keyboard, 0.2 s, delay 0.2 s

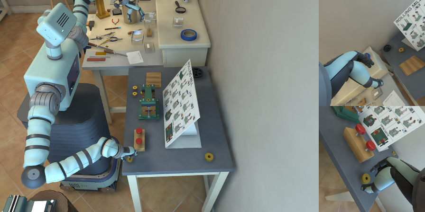R -149 1086 602, 0 100 0, 94 0 35, 28, tips 13 11 105, 13 68 105, 5 36 62. L -138 730 1309, 0 100 1, -99 0 -14, 48, tips 13 -9 104, 17 -69 106, 4 -70 105. Base. Camera 1113, 0 75 66, 100 0 0

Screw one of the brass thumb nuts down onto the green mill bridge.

R> f1 x1
